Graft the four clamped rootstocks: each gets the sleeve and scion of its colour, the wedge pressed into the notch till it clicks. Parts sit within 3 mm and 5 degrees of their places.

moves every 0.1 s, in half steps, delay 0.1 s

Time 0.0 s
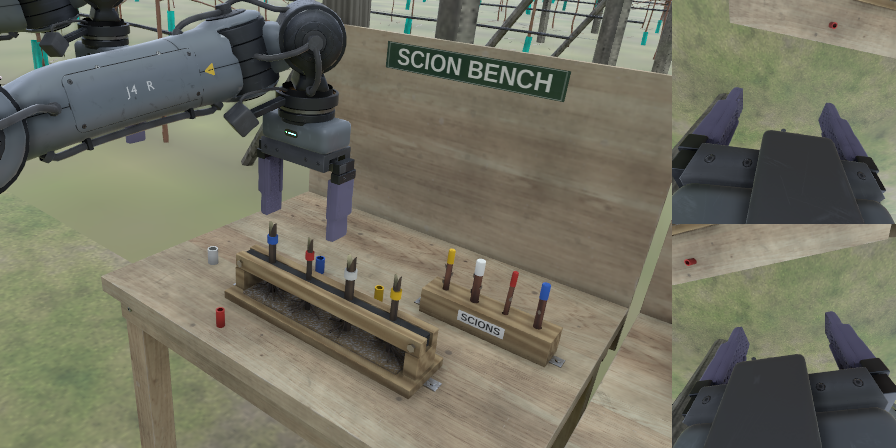C526 R494578407500600500579500438094e430536350 L419571465500600500579500438094e336534432

hold
B502498500
B507491500
B513482500
B519473500
B525465501
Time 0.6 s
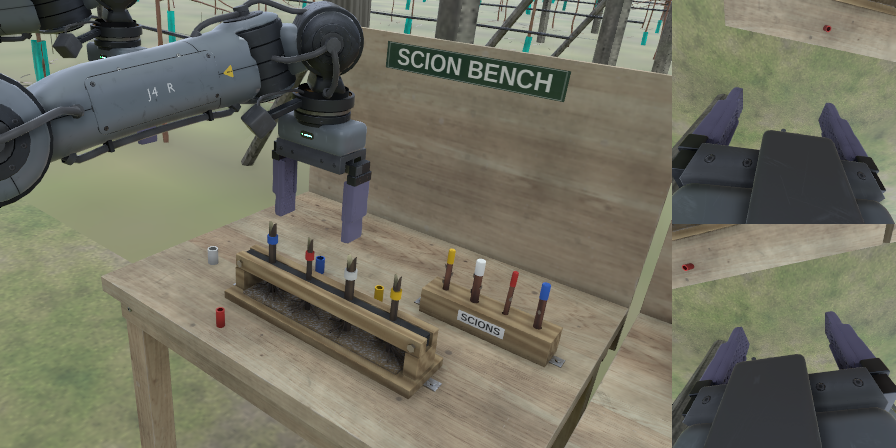C526 R503578407500600500579500438094e439536350 L427571464500600500579500438094e345534432

B531459501
B535454500
B537450500
B538448501
B538448501
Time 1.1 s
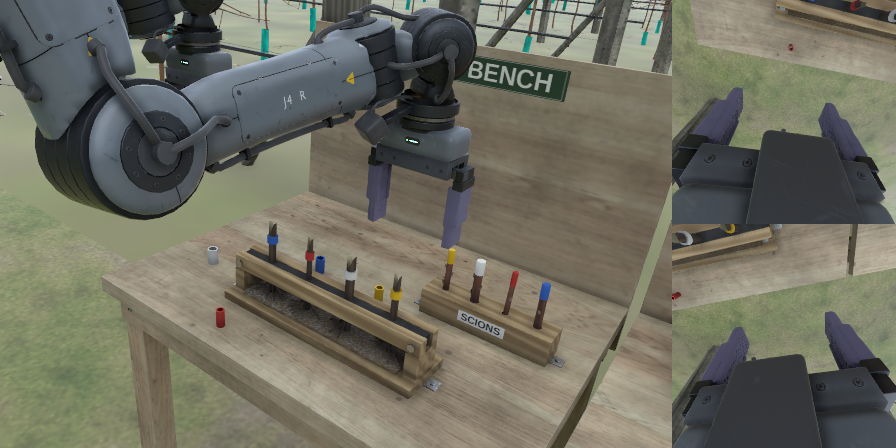C526 R535578406500600500579500439094e471536350 L459571464500600500579500439094e377534431

B538449501
B536451500
B534454500
B530460500
B525467501
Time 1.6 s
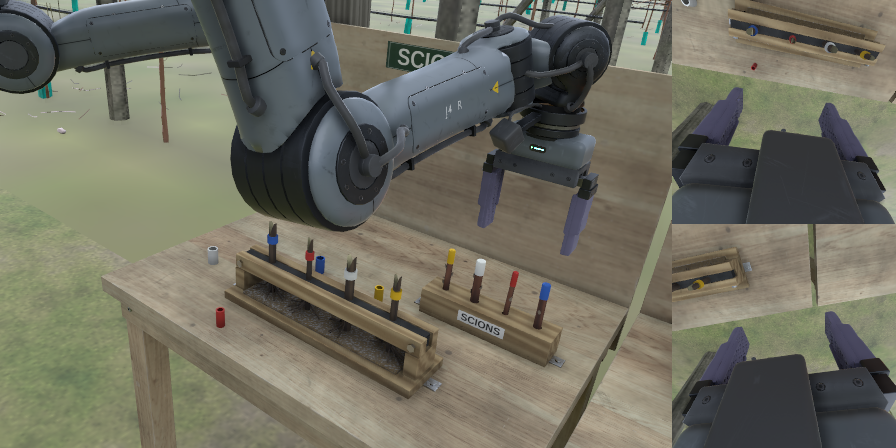C526 R568577406500600500579500439094e503536349 L492571463500600500579500439094e409534431

B519474501
B512482500
B506491500
hold
hold
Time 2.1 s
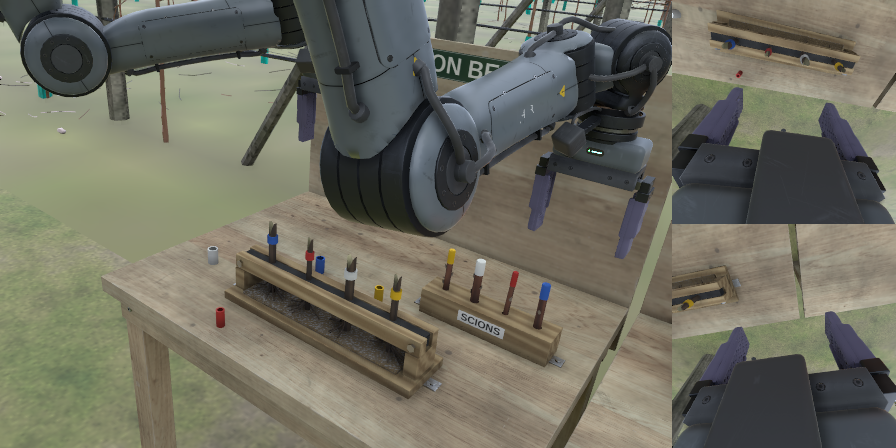C526 R578578406500600500579500439094e514536349 L502571463500600500579500439094e420534430

hold
hold
hold
R502498501
R511494506499498494500
R526486515498496486500
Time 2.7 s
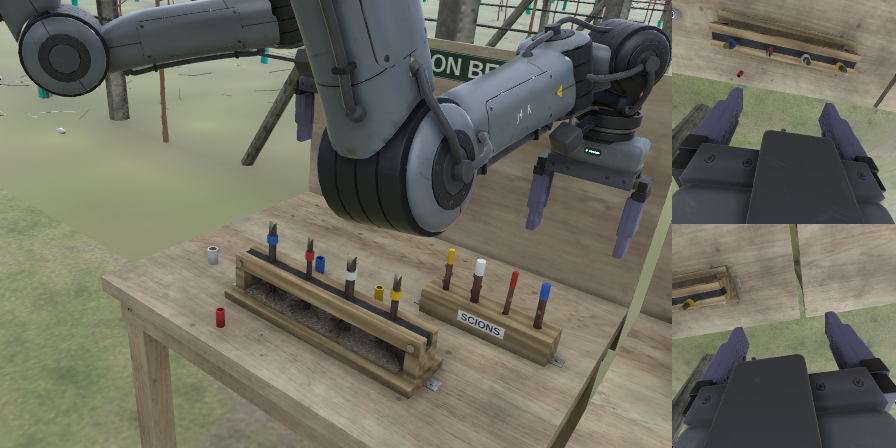C526 R579577407502600500579499439094e514536349 L502571463500600500579500439094e420534430

R541476526497494478500
R555464537497490468500
R565452550499486459500e537486498
R571440565501484453500e542482497
R572430580506480446500e551474496
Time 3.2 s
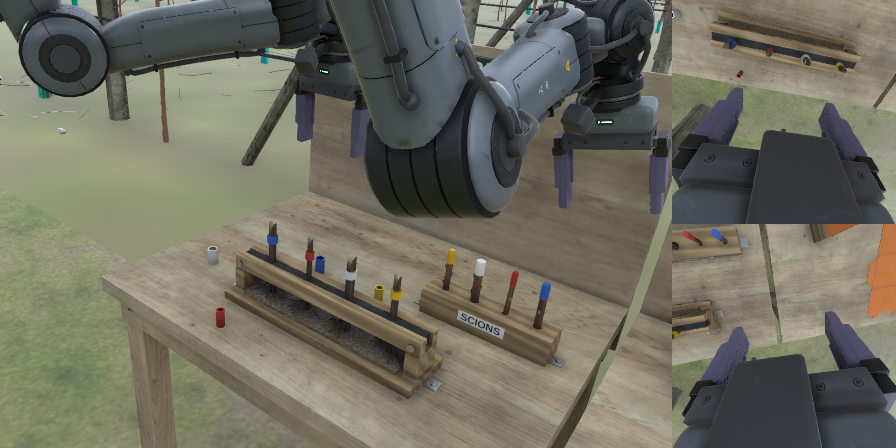C526 R594566418534594500580471448094e525532349 L502571463500600500579500439094e420534430

R567420597510474445500e558468494
R551418607514468445500e561464489
R532422616517462448500e564458486
R509436616520454455500e565452482
R485458612520448465500e564446479
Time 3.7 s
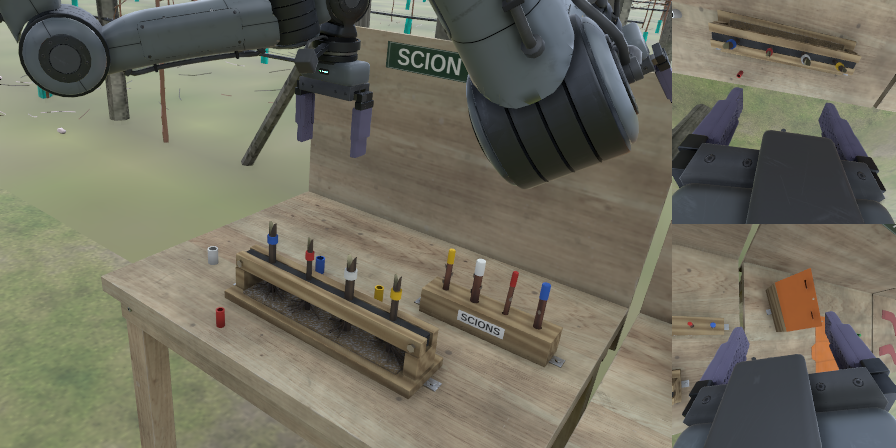C526 R606545448570565528571438466094e542520346 L502571463500600500579500439094e420534430

R457482608522448481500e559444489
R436498610524456501500e549448512
R426506607522464517500e539450535
R424512593518470526500e536450542
R429518569510474533500e532446540
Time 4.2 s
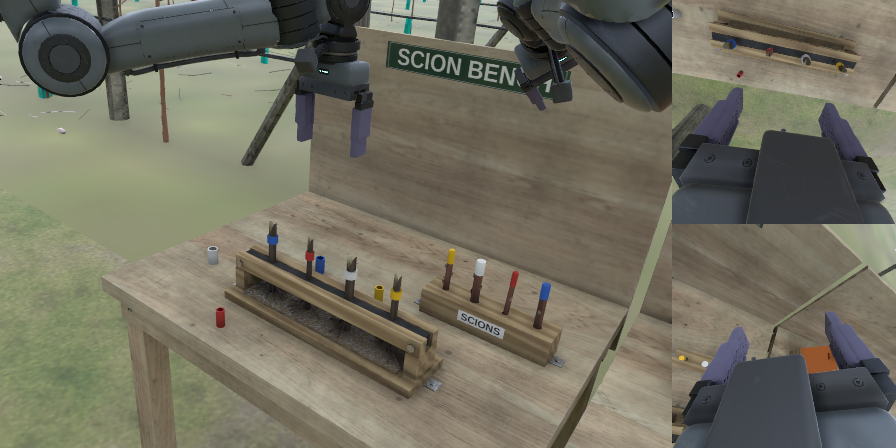C526 R590544476552556564581445482094e555506351 L502571463500600500579500439094e420534430

R440526542502480537500e529444538
R450530519494486538500e527444534
R460532500488492539500e526444532
R475530483484500538500e522444527
R489526469480506533500e517448523
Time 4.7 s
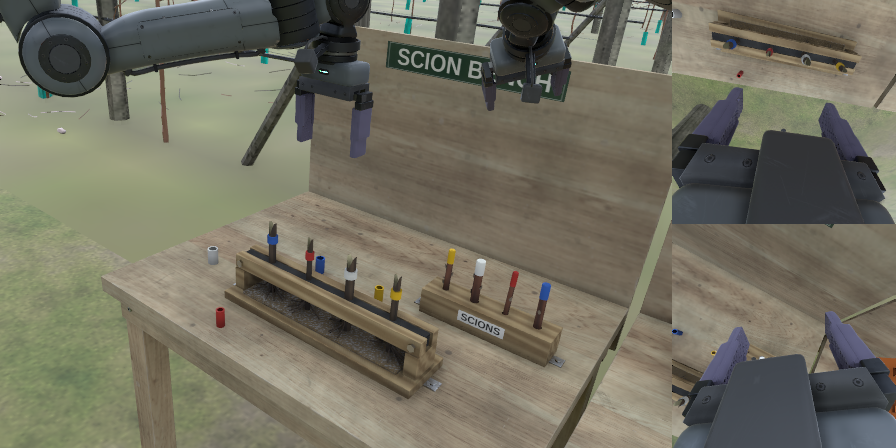C526 R578552480523573564597476493094e562491360 L502571463500600500579500439094e420534430

R498522460478510529500e515452519
R503516457479514527500e513456515
R507510458480516523500e509464515
R508506460481514518500e507466513
R507504468485512513500e505472509
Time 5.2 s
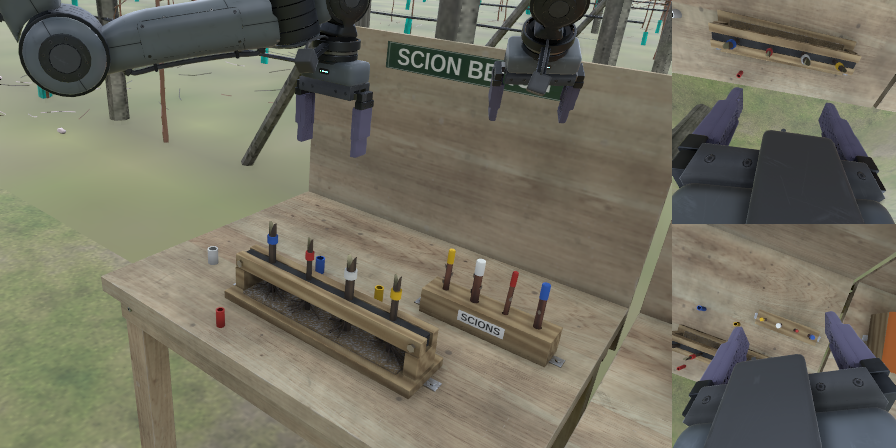C526 R579556469511588547598496483094e566480364 L502571463500600500579500439094e420534430

R509502475490510510500e504482505
R507500485492508507500e501490506
R502500494e500496503
Re500498500
hold
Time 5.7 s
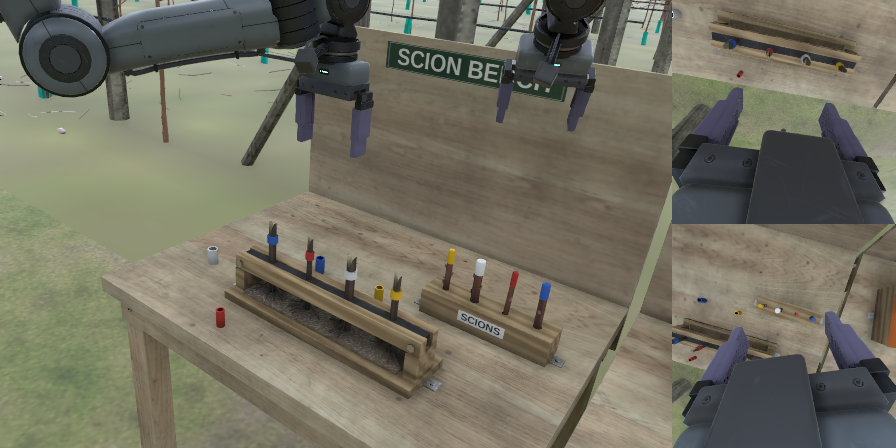C526 R580557465509591541597500477094e566477365 L502571463500600500579500439094e420534430

R500500500
hold
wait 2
L506500502503502500500
L518502509508506496500
L536502515513512493500
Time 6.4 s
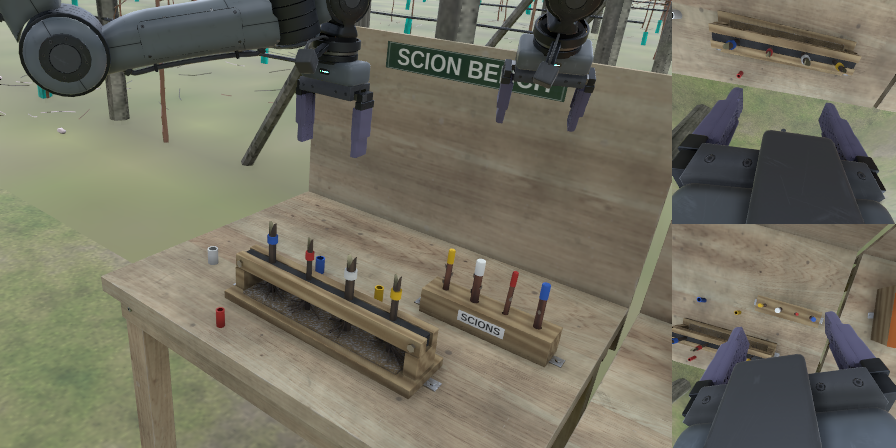C526 R580557465509591541597500477094e566477365 L503571463500600502578501438094e420534431

L553502520520518490500
L569502522525524487500
L580502524529530482500
L590502521530536480500
L598502517530542478500e523476543
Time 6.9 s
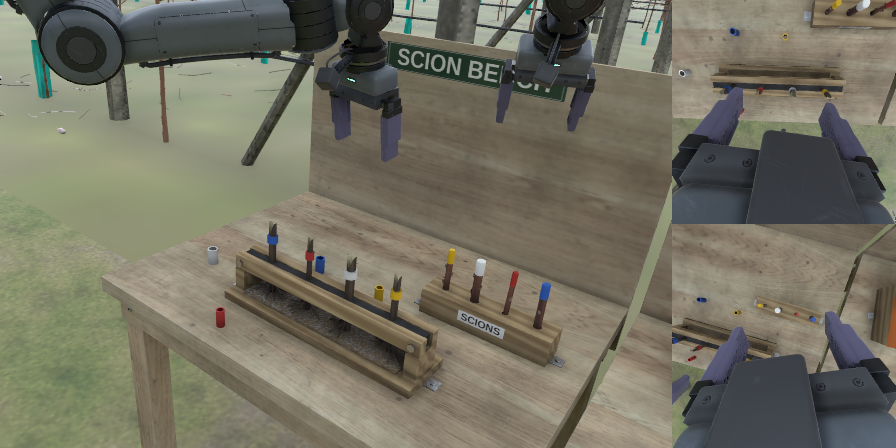C526 R580557465510591541597500477094e566477365 L521572469515596522563507423094e425529439

L601506510528546476500e522470550
L594512502524550478500e524466551
L583518493519554482500e524464551
L566526493514554485500e522460550
L546532495507552490500e521456549
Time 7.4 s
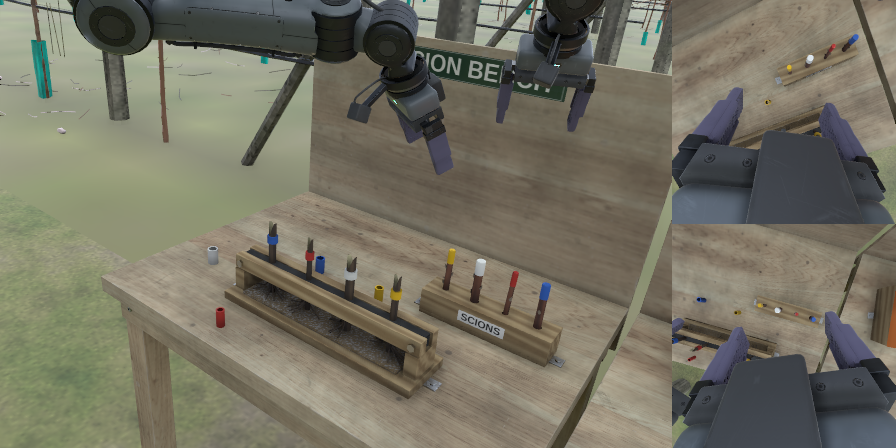C526 R580557465510591541597500477094e566477365 L546575470545584529525519405094e432519453

L524538501501550496500e519454547
L500540510497546500500e516452548
L480538520494540505500e515450547
L467532530490532510500e514452541
L455526539487526513500e513454535
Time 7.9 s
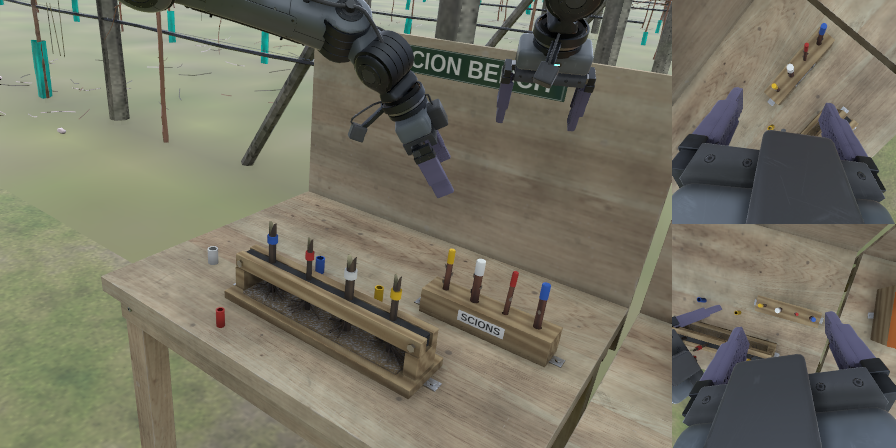C526 R580557465510591541597500477094e566477365 L548585473553584507484518403094e437506465

L450516542486518515500e512456530
L450506542486512515500e511460526
L454500540489508511500e507466523
L460496535490504510500e506472515
L471496525491502508500e507478508
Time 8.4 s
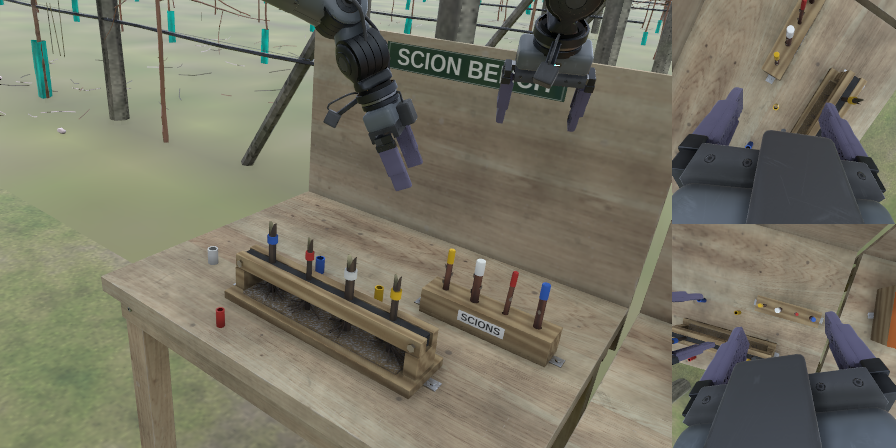C526 R580556465510591541597500477094e566477365 L535588484543590490470504405094e439496472

L483496515
L492498507
hold
L500502500499500502500
hold
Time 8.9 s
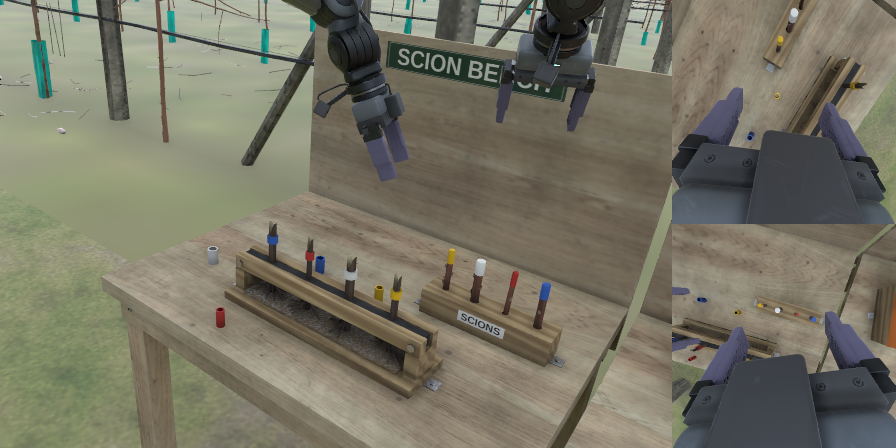C526 R580557465509591541597500477094e566477365 L531587487541591487469500405094e440495473

hold
R500504500 L500502500
R500510500e500510500 L500510500e498510503
R500520500e500522500 L500522500e498522503
R498530499e501532498 L498532499e496534502
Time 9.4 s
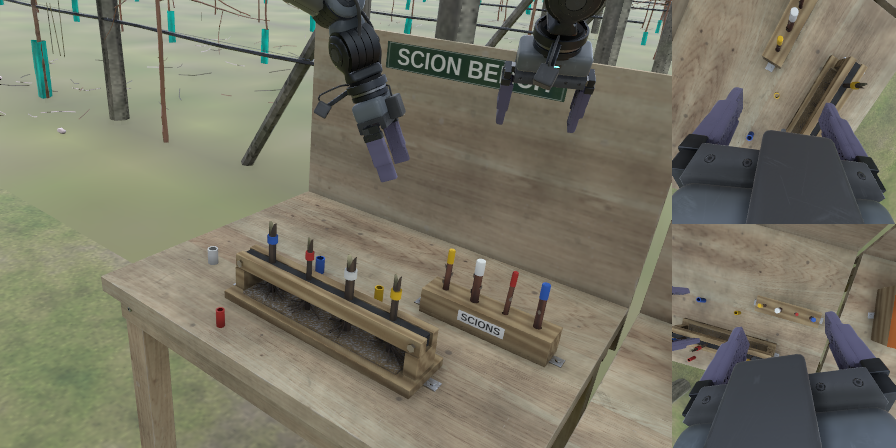C526 R580558465510591541597500477094e566479365 L532589487540591487469500405094e440497473

R500540500e500538500 L500538500e497540500
R500548500e500546500 L500548500e502544497
R499554502e497550500 L500554500e506546492
R500552500e497548500 L500552500e505544494
R500544500e500542500 L500544500e501542498
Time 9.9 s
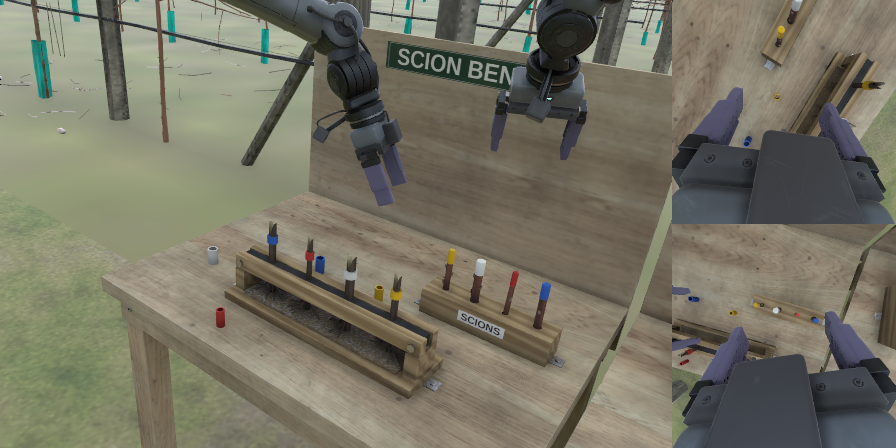C526 R580571465509591541597500477094e566492365 L532602487540591487469500405094e441509471

R500540500e501540498 L502540501e499542502
R500540500e501542498 L500542500e497544500
R501542498e500544500 L499542502e497544500
R500544500e500544500 L500542500e499542502
R500544500e500544500 L500542500e499542502
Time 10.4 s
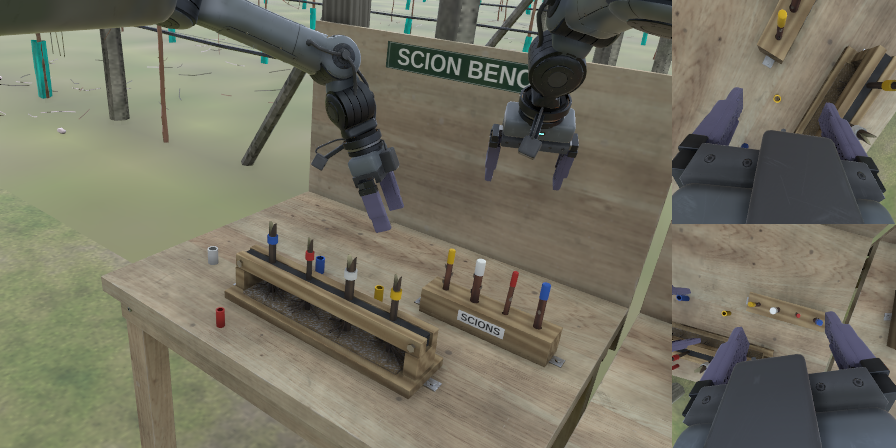C526 R580583465509591541597500477094e566504365 L532614487540591487469500405094e441521471

R500542500e500542500 L500544500e500544500
R500540500e500542500 L500544500e498544499
R500544500e500544500 L500544500e500544500
R500542500e500542500 L500542500e499542502
R500544500e500544500 L500544500e500544500
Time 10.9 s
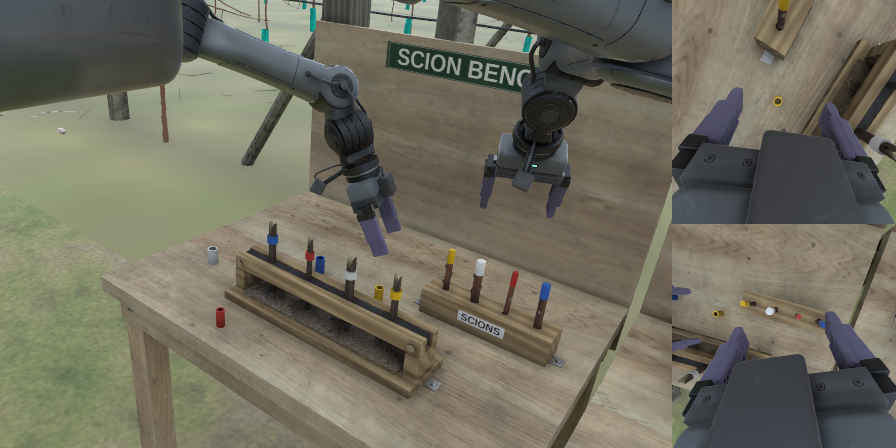C526 R580595465509591541597500477094e566516365 L532626487540591487469500405094e441533472

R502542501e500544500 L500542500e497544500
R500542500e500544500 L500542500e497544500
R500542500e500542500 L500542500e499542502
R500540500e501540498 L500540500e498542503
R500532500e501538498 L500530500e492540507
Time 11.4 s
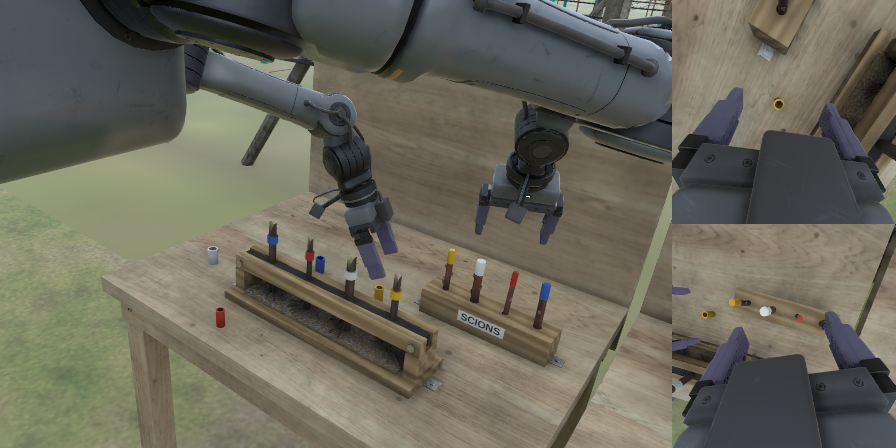C526 R580607465509591541597500477094e566528365 L532638487540591487469500405094e440545472

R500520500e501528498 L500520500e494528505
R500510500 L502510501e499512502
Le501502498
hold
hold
